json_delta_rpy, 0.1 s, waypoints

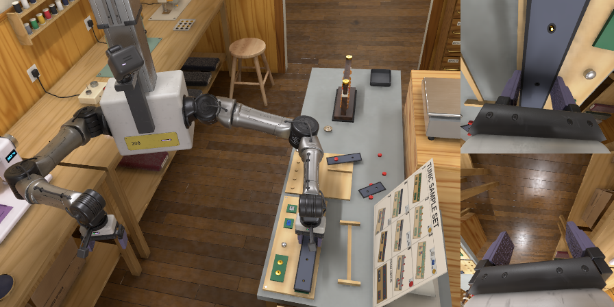R 576 -71 237, 0 0 -100, 0 -100 0, 94. L 476 562 36, 0 -1 -100, -28 -96 0, 54. Base. Camera 1348 426 1243, -74 -8 -66, 1 99 -12

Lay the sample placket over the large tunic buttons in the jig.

{"right": {"position": {"x": 0.0, "y": 0.0, "z": -0.1}}, "left": {"position": {"x": -0.2, "y": -1.9, "z": 0.1}, "rotation": {"roll": 0.0, "pitch": 0.0, "yaw": 0.3}, "grip": 0.52}, "base": {"forward": -0.5, "left": 0.2, "turn_left": 0.0}}
